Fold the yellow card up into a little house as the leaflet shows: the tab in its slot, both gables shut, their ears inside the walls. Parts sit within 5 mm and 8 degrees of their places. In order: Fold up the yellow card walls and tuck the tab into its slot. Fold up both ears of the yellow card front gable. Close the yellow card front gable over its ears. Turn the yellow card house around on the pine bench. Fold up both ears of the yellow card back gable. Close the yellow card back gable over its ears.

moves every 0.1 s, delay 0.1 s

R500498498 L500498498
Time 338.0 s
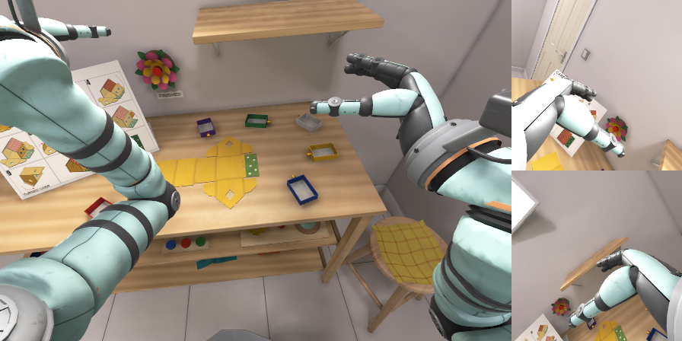C549 R522536313418506557557492582081t513490603i518589604m503590605e573603265 L430529348521521596598500479081t513510603i518411604m503411605e445592312

R500498498 B499499504
B497497514
B495495528
B493492541
B491490552
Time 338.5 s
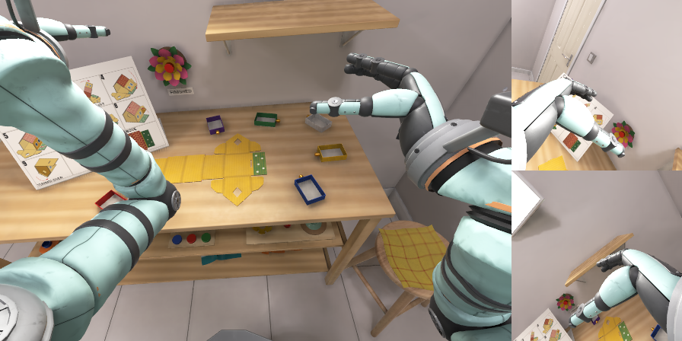C549 R522536313418506557557492582081t513490603i518589604m503590605e573603264 L429529347521521595598500479081t513510603i518411604m503411605e447592313

B489488561
B487486568
B487486572
B487486572
B488486570
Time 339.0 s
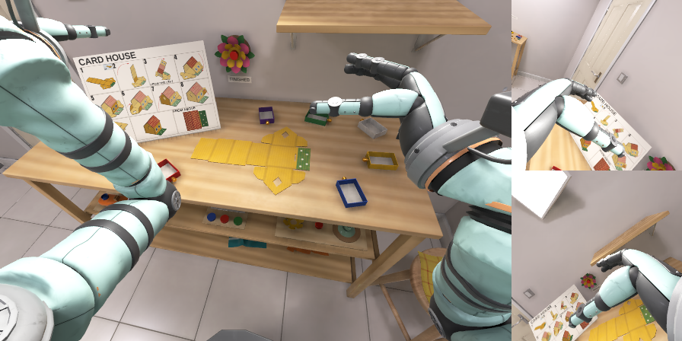C549 R522535313418506557557492582081t513490603i518589604m503590605e574603264 L429528347521521596598500479081t513510603i518411604m503411605e448592314

L501499500 B488487566
B490488558
B491490548
R501499499 B493493536
B496496523
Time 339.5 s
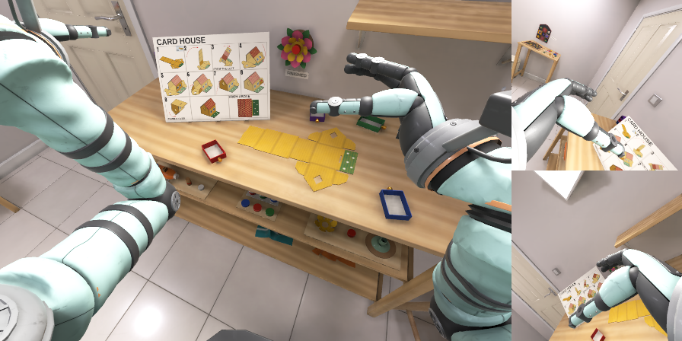C549 R522536313418506557557492582081t513490603i518589604m503590605e573603265 L429529348521521596598500479081t513510603i518411604m503411605e446592313

hold
hold
hold
hold
hold
